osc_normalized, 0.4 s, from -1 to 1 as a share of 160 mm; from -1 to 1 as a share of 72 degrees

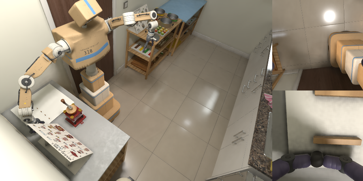R 142 -697 10, 0 0 -100, -8 100 0, 13, tips 0 -16 130, 0 13 130. L 385 413 404, 0 0 -100, 0 -100 0, 126, tips 0 75 146, 0 -74 147. Base. Camera 994 -655 1305, -32 52 -79, 77 63 10

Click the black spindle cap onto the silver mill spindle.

[0.001, 0.009, 0.037, 0.000, 0.000, 0.000, 1.00, 0.000, 0.000, 0.000, 0.000, 0.000, 0.000, 0.000, 0.000, 0.000, 0.000, 0.000, 0.000, -1.00, 0.000, 0.000, 0.000, 0.000, 0.000, 0.000, 0.000, 0.000, 0.000]
